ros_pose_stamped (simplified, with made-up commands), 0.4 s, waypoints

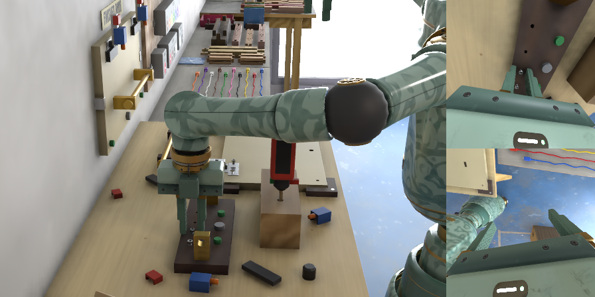R 438 -344 281, -1 1 -100, 57 -82 -1, 110. L 495 459 34, 0 0 -100, -97 -25 0, 21. Base. Camera 127 1382 593, 29 -88 -38, -95 -32 0
right_pose: {position: {x: 0.4382, y: -0.3441, z: 0.2806}, orientation: {x: -0.955, y: -0.298, z: 0.002, w: 0.004}}
right_gripper: {position: 0.1100}
left_pose: {position: {x: 0.4947, y: 0.4588, z: 0.0337}, orientation: {x: 0.792, y: -0.611, z: 0.000, w: 0.000}}
left_gripper: {position: 0.0205}
base: {forward: 0.0000, left: 0.0000, turn_left: 0.000}

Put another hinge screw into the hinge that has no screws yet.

right_pose: {position: {x: 0.4383, y: -0.3443, z: 0.2805}, orientation: {x: -0.955, y: -0.298, z: 0.002, w: 0.004}}
left_pose: {position: {x: 0.4939, y: 0.4594, z: 0.0319}, orientation: {x: 0.792, y: -0.610, z: 0.001, w: 0.000}}
base: {forward: 0.0000, left: 0.0001, turn_left: 0.000}
